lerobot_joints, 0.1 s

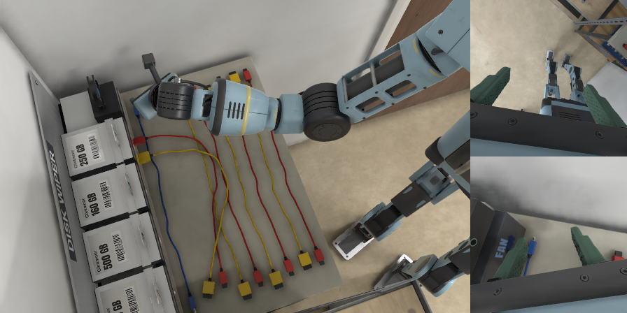R joints 38 16 40 69 -39 -72 46, 409 -710 62, 1 -67 -74, -100 -2 1, 66. L joints 111 50 -74 129 114 -104 83, 293 199 384, 0 0 -100, 0 -100 0, 110. Torso joints 519. Camera 599 -167 1030, -23 -27 -93, -75 66 0
{"right_j1.pos": 37.5, "right_j2.pos": 16.0, "right_j3.pos": 40.0, "right_j4.pos": 68.9, "right_j5.pos": -38.8, "right_j6.pos": -72.3, "right_j7.pos": 46.3, "right_grip.pos": 60, "left_j1.pos": 110.9, "left_j2.pos": 50.2, "left_j3.pos": -74.3, "left_j4.pos": 128.7, "left_j5.pos": 114.2, "left_j6.pos": -104.1, "left_j7.pos": 82.9, "left_grip.pos": 100, "t1.pos": 519.2}

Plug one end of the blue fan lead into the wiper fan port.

{"right_j1.pos": 36.9, "right_j2.pos": 16.1, "right_j3.pos": 39.4, "right_j4.pos": 66.9, "right_j5.pos": -41.6, "right_j6.pos": -71.6, "right_j7.pos": 49.2, "right_grip.pos": 60, "left_j1.pos": 110.9, "left_j2.pos": 50.2, "left_j3.pos": -74.3, "left_j4.pos": 128.8, "left_j5.pos": 114.2, "left_j6.pos": -104.1, "left_j7.pos": 82.9, "left_grip.pos": 100, "t1.pos": 519.2}
